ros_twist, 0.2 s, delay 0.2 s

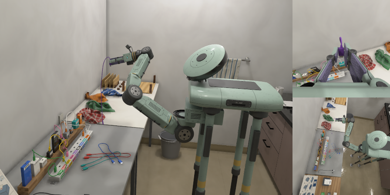R 721 -316 1351, 95 -11 -29, -17 -96 -21, 16. Base. Camera 281 1556 1734, 10 -94 -31, -99 -12 4

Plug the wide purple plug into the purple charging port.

twist: {linear: {x: -0.122, y: 0.205, z: 0.033}, angular: {x: 0.19, y: -0.20, z: -0.06}}
gripper: {position: 0.001}
cmd_vel: {linear: {x: 0.000, y: 0.000}, angular: {z: 0.00}}
